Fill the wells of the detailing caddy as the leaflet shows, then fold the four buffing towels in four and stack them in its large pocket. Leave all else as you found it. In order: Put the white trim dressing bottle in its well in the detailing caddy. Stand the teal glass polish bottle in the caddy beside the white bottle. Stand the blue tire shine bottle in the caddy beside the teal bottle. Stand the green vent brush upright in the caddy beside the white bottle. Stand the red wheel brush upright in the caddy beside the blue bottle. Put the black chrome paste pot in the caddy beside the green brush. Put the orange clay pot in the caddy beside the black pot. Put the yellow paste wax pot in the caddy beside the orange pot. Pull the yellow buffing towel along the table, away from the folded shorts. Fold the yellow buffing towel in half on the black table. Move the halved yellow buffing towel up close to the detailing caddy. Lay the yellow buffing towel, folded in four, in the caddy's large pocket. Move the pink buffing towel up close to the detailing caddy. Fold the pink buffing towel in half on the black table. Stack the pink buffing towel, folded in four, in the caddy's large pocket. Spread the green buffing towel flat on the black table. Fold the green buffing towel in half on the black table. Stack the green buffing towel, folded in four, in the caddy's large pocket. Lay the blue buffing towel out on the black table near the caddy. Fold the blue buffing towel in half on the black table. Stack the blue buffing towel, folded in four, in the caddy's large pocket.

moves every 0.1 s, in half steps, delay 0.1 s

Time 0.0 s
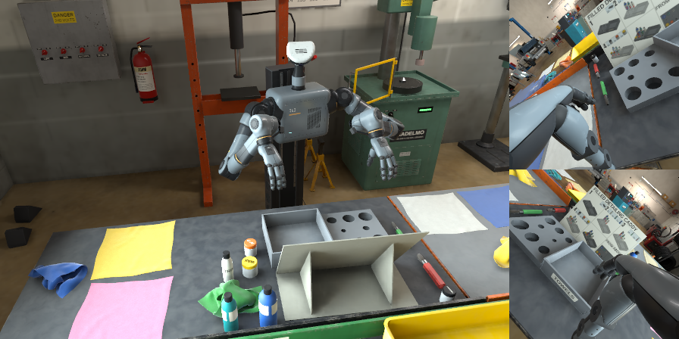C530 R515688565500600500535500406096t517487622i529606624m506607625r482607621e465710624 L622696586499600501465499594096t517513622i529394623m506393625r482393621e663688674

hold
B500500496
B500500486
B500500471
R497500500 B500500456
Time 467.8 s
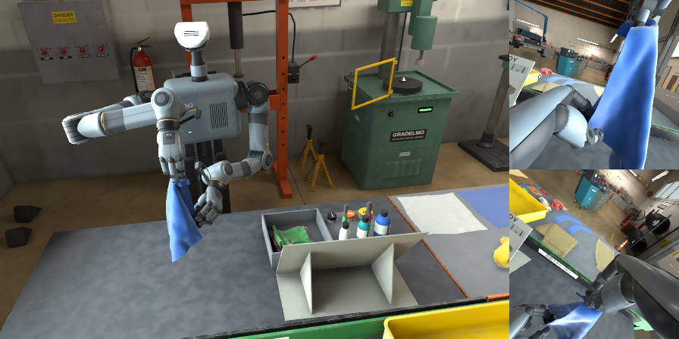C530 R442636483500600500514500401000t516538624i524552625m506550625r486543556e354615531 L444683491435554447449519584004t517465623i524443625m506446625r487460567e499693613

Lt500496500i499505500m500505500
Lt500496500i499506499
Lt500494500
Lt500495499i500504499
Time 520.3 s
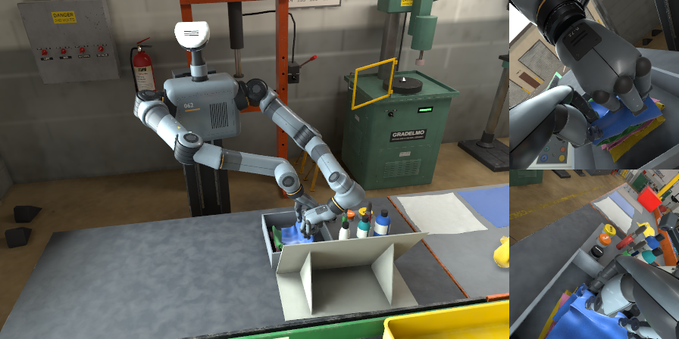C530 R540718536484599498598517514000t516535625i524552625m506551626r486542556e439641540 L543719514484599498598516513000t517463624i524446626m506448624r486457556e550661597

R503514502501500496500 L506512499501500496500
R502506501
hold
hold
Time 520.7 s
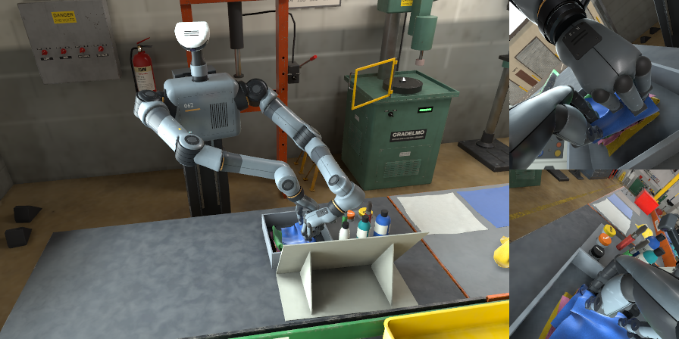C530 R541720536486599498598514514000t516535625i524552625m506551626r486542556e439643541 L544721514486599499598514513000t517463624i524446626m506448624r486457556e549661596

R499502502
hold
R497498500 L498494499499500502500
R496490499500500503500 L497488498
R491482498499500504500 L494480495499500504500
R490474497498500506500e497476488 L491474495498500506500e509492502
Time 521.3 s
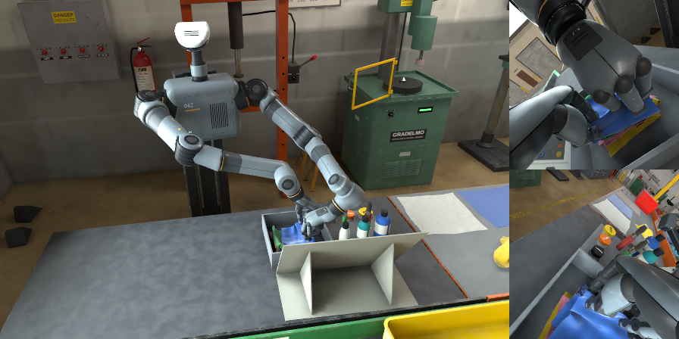C530 R541720536486599498598515514000t516535625i524552625m506551626r486542556e439642541 L544720514485599498598515513000t517463624i524446626m506448624r486457556e549661597

R490470497499500507500e500466487 L489470494498500506500
R487470497501500508500e499468489 L489468494499500507500
R487468497499500507500 L487466494498500509500
R484468498499500507500 L485466493498500509500
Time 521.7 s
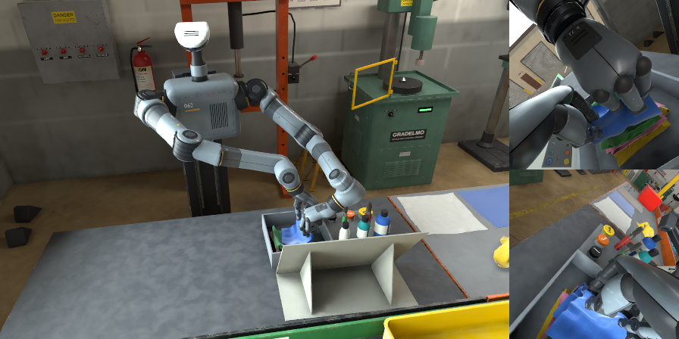C530 R538714535481598497597520514000t516535625i524552625m506551626r486542556e438636538 L542714513481598498597519513000t517463624i524446626m506448624r486457556e551660597

R484468498499500507500 L484468495499500507500
R481468498499500507500 L483466496499500507500
R480468499499500507500 L481466495499500507500
R478468498499500507500 L480468497498500506500
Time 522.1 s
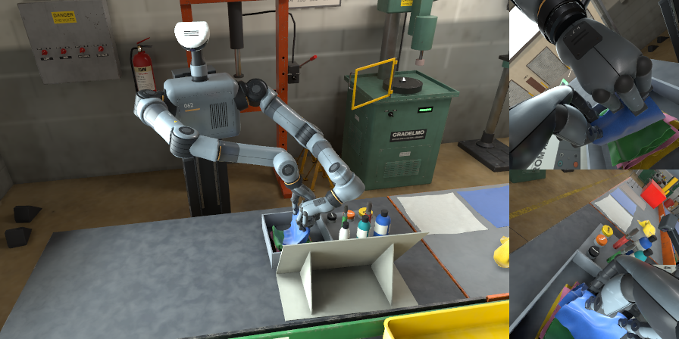C530 R534707534476597496596525513000t516535625i524552625m506551626r486542556e436632535 L538707512475597497596525513000t517463624i524446626m506448624r486457556e551659597

R477470497499502507500 L478468495498500506500
R478470498501500506500 L477468494499500507500
R478470498501500506500 L475470496499500507500
R476472498499500507500 L475470496498500506500
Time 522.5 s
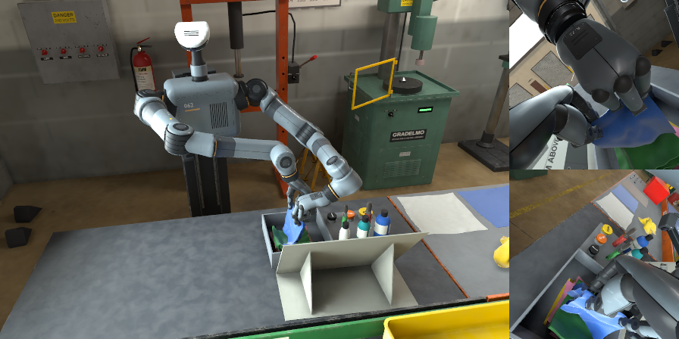C530 R530700534471596495595529513000t516535625i524552625m506551626r486542556e433627532 L533700511471596496595529513000t517463624i524446626m506448624r486457556e551659598

R476472498501500506500 L477472494498500506500
R477474497501500506500e483478489 L477474494499500504500
R476478498e486478489 L475478496499500504500
R476482498 L475480496
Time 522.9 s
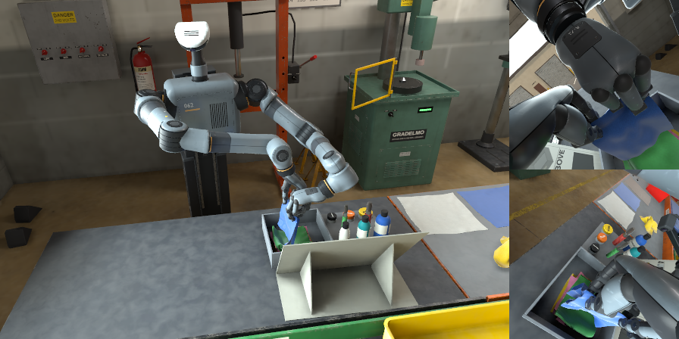C530 R525694533468594495594533513000t516535625i524552625m506551626r486542556e430623529 L528694511467594496594533513000t517463624i524446626m506448624r486457556e551659598

R476484498 L477484497
R477486497 L478486495
R478488498 L478488495
R480490499 L478488495
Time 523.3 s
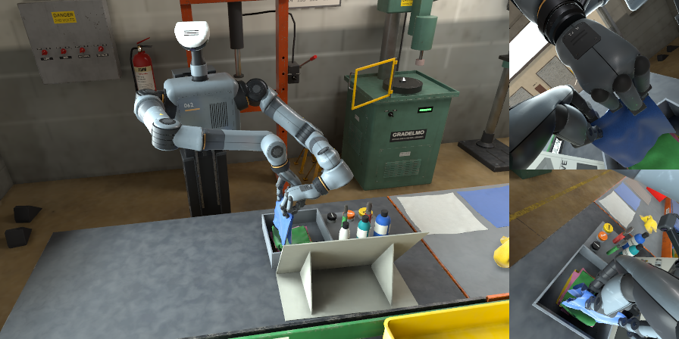C530 R519690532467594495593533513000t516535625i524552625m506551626r486542556e425620527 L523691510466594495593534513000t517463624i524446626m506448624r486457556e551660599

R484492500 L484492498
R490496500 L490494497
R494498501
hold
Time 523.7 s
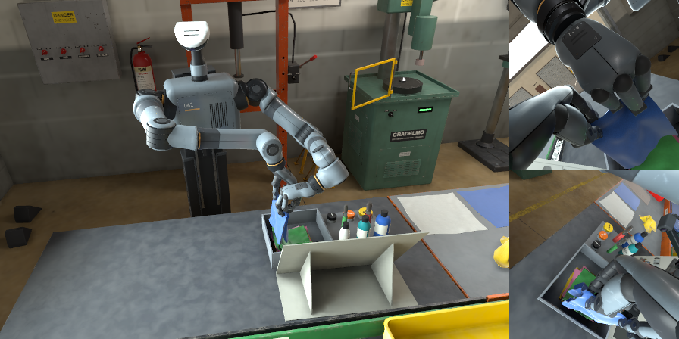C530 R516689532467594495593533513000t516535625i524552625m506551626r486542556e421619525 L519689510466594495593534513000t517463624i524446626m506448624r486457556e551660598

hold
hold
hold
hold
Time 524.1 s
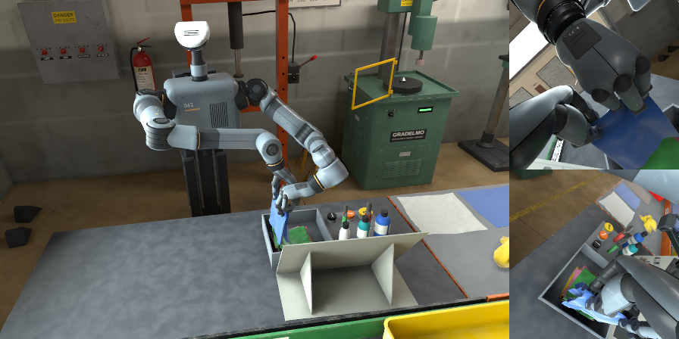C530 R516688532467594495593534513000t516535625i524552625m506551626r486542556e421619525 L519689509466594495593534513000t517463624i524446626m506448624r486457556e551660598

hold
hold
hold
hold
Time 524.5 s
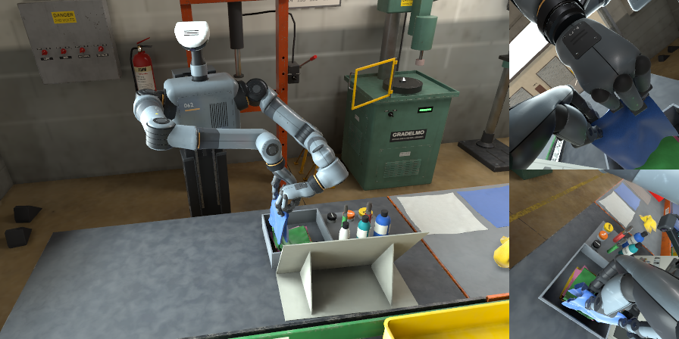C530 R516688532467594495593534513000t516535625i524552625m506551626r486542556e421619525 L519689509466594495593534513000t517463624i524446626m506448624r486457556e551660598

hold
hold
hold
hold
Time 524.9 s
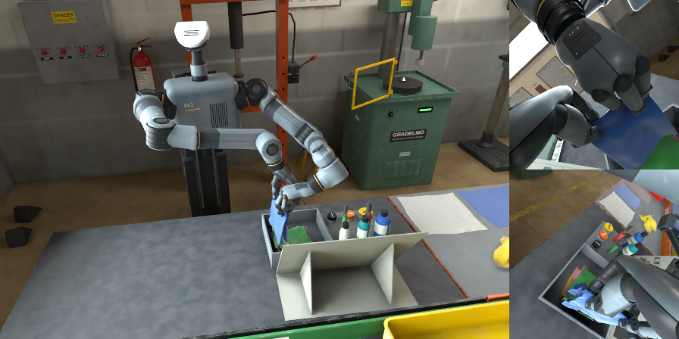C530 R516688532467594495593534513000t516535625i524552625m506551626r486542556e421619525 L519689509466594495593534513000t517463624i524446626m506448624r486457556e551660598

hold
hold
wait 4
R497500500 L497500498
R493500499 L494498498
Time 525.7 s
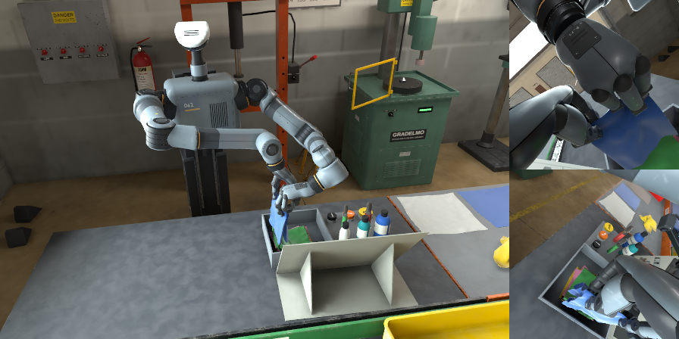C530 R516688532467594495593534513000t516535625i524552625m506551626r486542556e421619525 L519689509466594495593534513000t517463624i524446626m506448624r486457556e551660598

R487500500 L487498497
R482498501 L481498498
R478498498 L480496497
R477498497 L478496495
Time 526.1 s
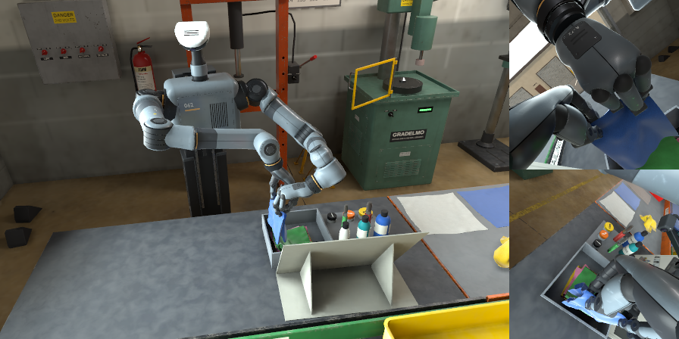C530 R514688532467594495593534513000t516535625i524552625m506551626r486542556e419619524 L517689509466594496593534513000t517463624i524446626m506448624r486457556e550661598

R478498498 L478498495
R478500498 L480500497
R484508500500500503500 L484506498
R492516501 L491514498500498503500
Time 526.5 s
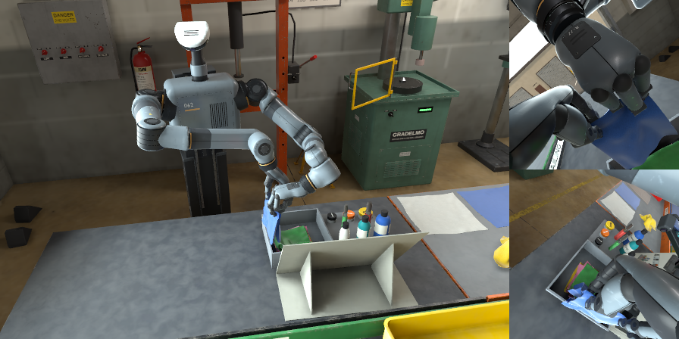C530 R509688531467594495593533513000t516535625i524552625m506551626r486542556e414618522 L512688509466594496593534513000t517463624i524446626m506448624r486457556e549661598

R502522501500500503500 L501520498
R507524501 L508522499500500503500
R507524501500502503500 L508524499
R506524502e519504505 L507524501498500503500
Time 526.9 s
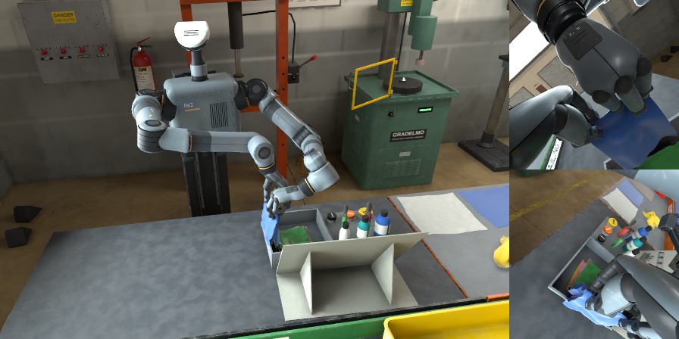C530 R508691531465594495593535513000t516535625i524552625m506551626r486542556e415620523 L512692509465594496593535513000t517463624i524446626m506448624r486457556e548663598

R507524503499500502500 L507522501498500503500
R510522503499500502500 L510522500
R516520502 L516520502
R519520505 L522518502
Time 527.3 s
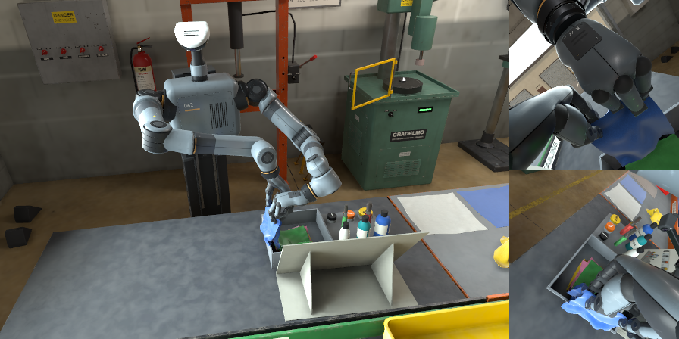C530 R510696531463593495592537513000t516535625i524552625m506551626r486542556e419622524 L514697509463593495592537513000t517463624i524446626m506448624r486457556e548664598

R523518506 L524516502
R525516504 L524514502
R525516504 L524514502
R523516506 L526514503
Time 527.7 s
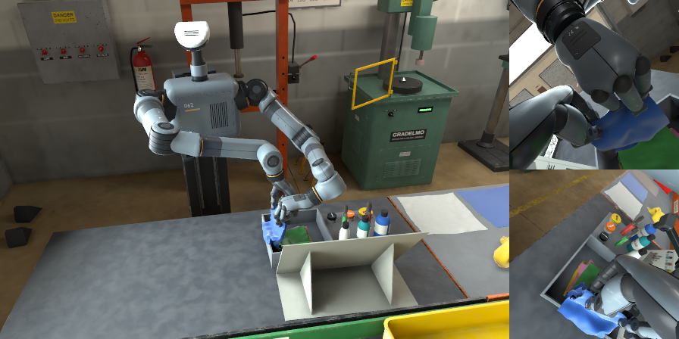C530 R515700532463593495592537512000t516535625i524552625m506551626r486542556e424624526 L518701510463593495592537513000t517463624i524446626m506448624r486457556e548664599

R523516506 L526514503
R526518506500500497500 L527514501500500497500
R527518504501500496500 L529514502501500496500
R528516507502500494500 L529514502501500496500
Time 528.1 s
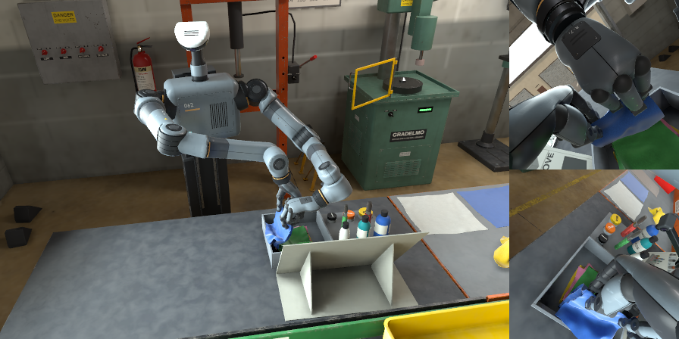C530 R521703533464593495592537512000t516535625i524552625m506551626r486542556e429627529 L524704510464593495592537513000t517463624i524446626m506448624r486457556e548664598

R528516507501500493500 L529514502499500494500e510490497
R527518504501500493500 L529514502501500493500
R527518504 L529514502501500493500
R526516506499500494500 L527516501
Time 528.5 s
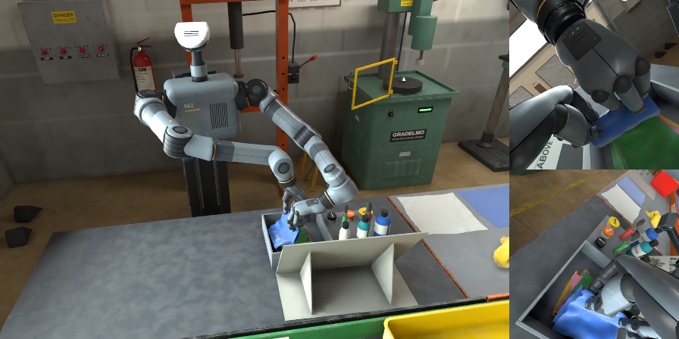C530 R527707534468595496594533513000t516535625i524552625m506551626r486542556e433630532 L530707511468595496594533513000t517463624i524446626m506448624r486457556e550662598

R526518506501500493500 L526518503499500494500
R523520506502500491500 L524518502501500493500
R519520505502500491500 L520518501502500491500
R516522502502500491500 L516520500502500491500
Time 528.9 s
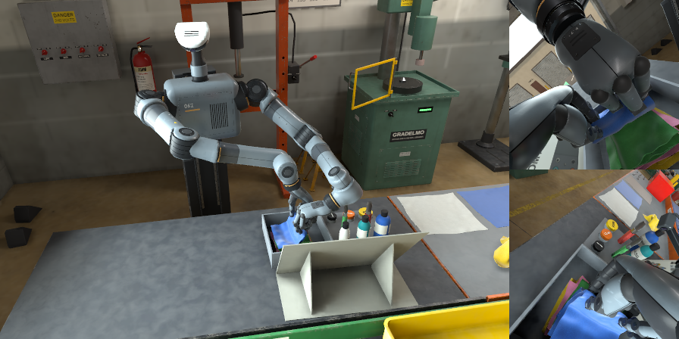C530 R533710534472596496595528513000t516535625i524552625m506551626r486542556e437634536 L536711512472596496595529513000t517463624i524446626m506448624r486457556e550661597

R516524502500500490500 L516520500500500490500
R516524505500500490500e504510508 L516520500500500490500
R515524504502500491500 L517522501500500490500
R516524502502500491500 L517522501499500492500
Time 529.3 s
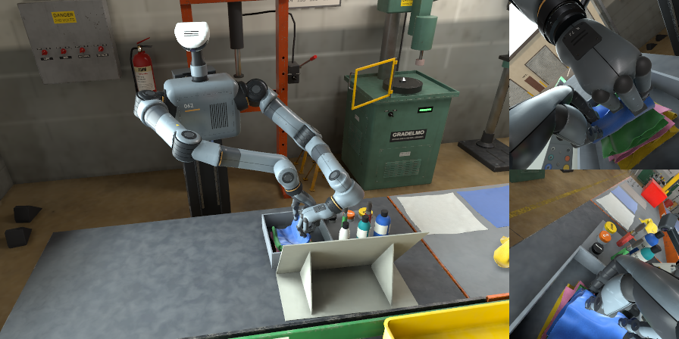C530 R536715535478598497597522513000t516535625i524552625m506551626r486542556e438637538 L540716513478598497597522513000t517463624i524446626m506448624r486457556e550661596

R515524504500500490500 L516520500501500493500
R515520504500500490500 L514518501502500491500
R510516503 L510514500501500493500
R506512502501500496500 L507510501
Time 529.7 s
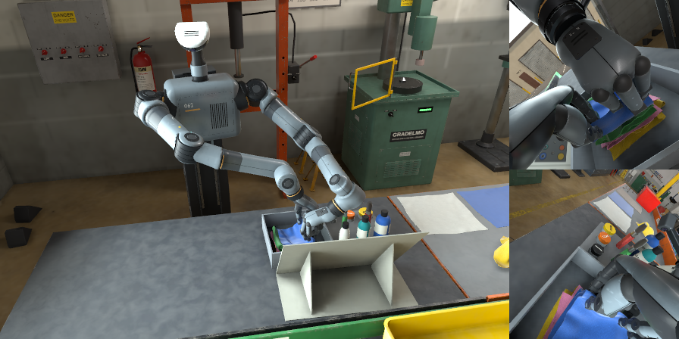C530 R540720535485599498598516514000t516535625i524552625m506551626r486542556e439640540 L543720513484599498598516513000t517463624i524446626m506448624r486457556e549660595

R503506502 L504504498500500497500
hold
hold
hold
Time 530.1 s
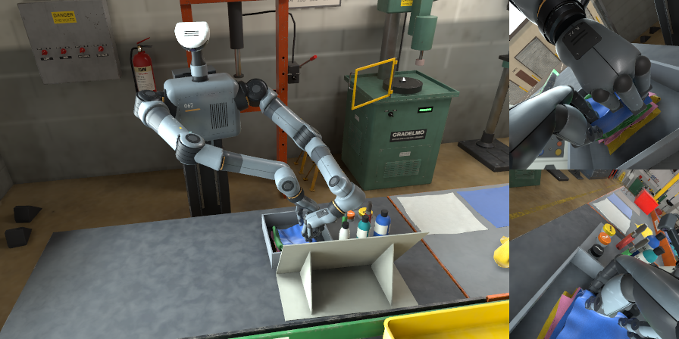C530 R541721536486599498598514514000t516535625i524552625m506551626r486542556e440642541 L544722513486599498598514513000t517463624i524446626m506448624r486457556e549660595

Rt504528489i499488495m500488493r500500501 Lt503475489i499514494m500509494r500500501
R502500501t502512495i500500499m500500497r500499505 L501498498t501490496i500502498m500498498r500501504
R503498502t501494499i501515501m500515499r500500507 L503496500t500508499i501486500m500486500r500503507
R503496502t501487499i502518500m500519499r500500507 L503494500t500515500i502483500m500482500r500501506
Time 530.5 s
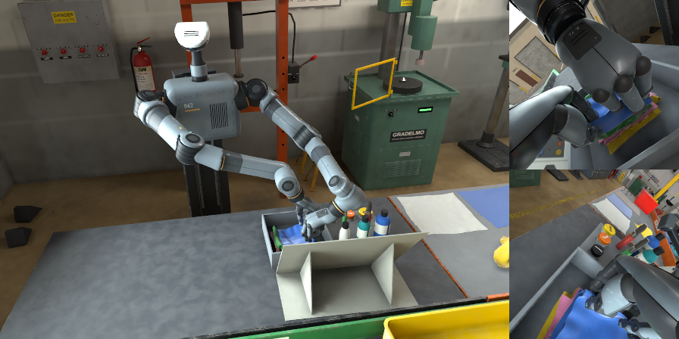C530 R541721536486599498598514514001t516536624i524554625m506553625r487542559e440642541 L545721513486599498598514513001t517462623i524445625m506445624r487458559e549660595

R503494500500500497500t501483500i502519499m500519499r500499506 L503494500500500497500t500519501i502483499m500483501r500500506
R504492498t500489500i501509499m500509500 L503492500t500511500i501492499m500491500r500500504
R503488500501500496500t500496500i500502499 L504486501501500496500t500504500m500498500
R504480501502500494500i500499500m500499500 L504480501502500494500i500501500
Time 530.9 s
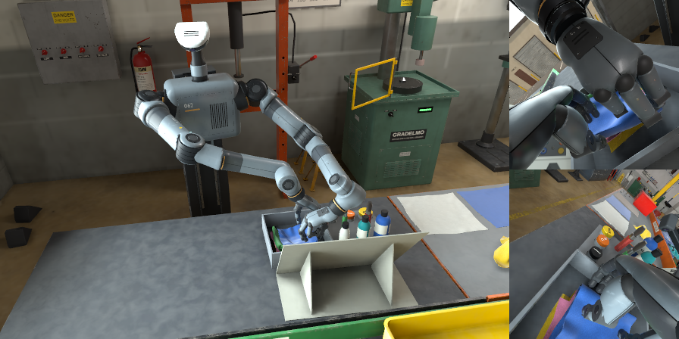C530 R542719536488599498598512514034t517522623i526573625m506572624r487541566e440641541 L545720513488599498598512513034t517478623i526428624m506428624r487459566e550660596

R503474500501500493500t500501500m500499500 L503476502501500493500
R504472501499500492500 L503472502501500493500
R503470500502500491500 L503470502502500491500
R500468500502500491500 L500468500502500491500
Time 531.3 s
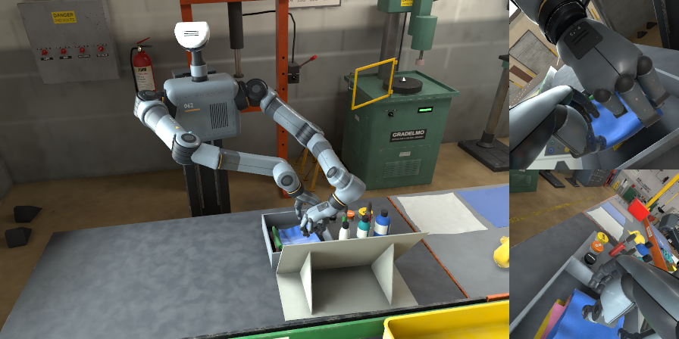C530 R543714536494600499599506514032t517522623i526571625m506571624r487541566e437640538 L547714513493600499599507513033t517478623i526429625m506429624r487460566e552659597

R494462498502500491500 L493462499502500491500
R488454498502500491500e471478472 L486456499502500491500
R484452498502500491500e467476471 L483454499502500491500
R481456498502500491500 L483454499501498493500
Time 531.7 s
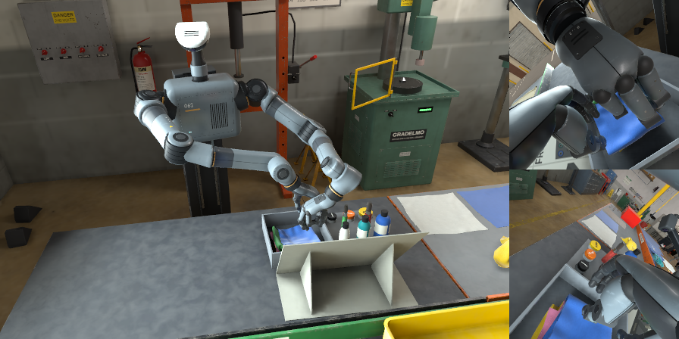C530 R542705536500600500599500514032t517523623i526571625m506571624r487541566e432637533 L545706513500600500599500513033t517478623i526429625m506429624r487460566e554656599

R484462498501500493500 L484460498501500493500
R488470498501500496500 L490470497
R494482501 L496484499501500498500
hold
